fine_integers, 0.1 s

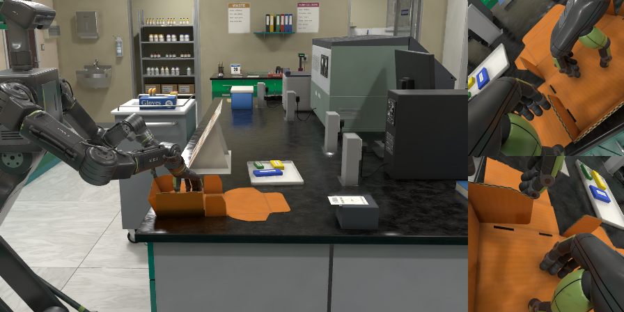R 522 20 17, 0 0 -100, 54 84 0, 41, tips 15 17 124, 21 72 125, 4 74 125, -12 76 122, -27 78 109. L 446 130 73, 3 -1 -100, -99 15 -3, 51, tips 15 -14 124, 21 -81 126, 4 -79 125, -12 -79 122, -27 -81 109. Base. Camera 568 -1660 600, 8 97 -25, 100 -8 -1
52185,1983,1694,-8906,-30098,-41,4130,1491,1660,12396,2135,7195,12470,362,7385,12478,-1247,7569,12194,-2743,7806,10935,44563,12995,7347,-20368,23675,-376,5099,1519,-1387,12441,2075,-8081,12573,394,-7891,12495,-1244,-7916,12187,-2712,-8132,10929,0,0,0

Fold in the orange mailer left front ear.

51921,1638,-125,-8913,-30096,-123,2650,1497,2360,12394,2135,7294,12470,334,7407,12522,-1251,7617,12189,-2738,7792,10936,46277,13713,8319,-18789,24594,-333,3226,1522,-2166,12434,2075,-7374,12519,394,-7244,12499,-1244,-7420,12187,-2717,-7344,10934,-1,-15,-7
